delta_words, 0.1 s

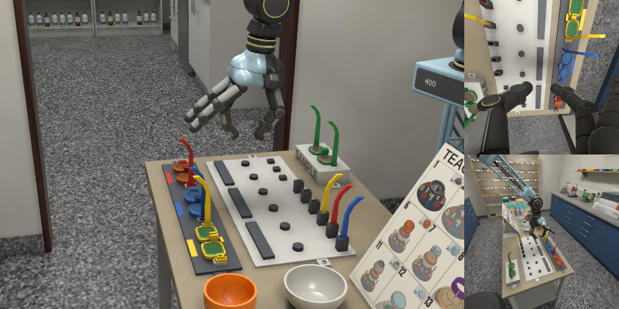R 46 451 1138, -11 99 -3, -96 -12 -24, 34, tips 0 -30 176, 30 124 157, 0 28 178, -30 124 157. Base. Camera 630, 1 41 91, 100 -3 0

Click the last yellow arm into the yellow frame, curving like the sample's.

R right 52 near 20 tipaway 0 open 1t500500500i500500500m500499500r500500500 B500500500
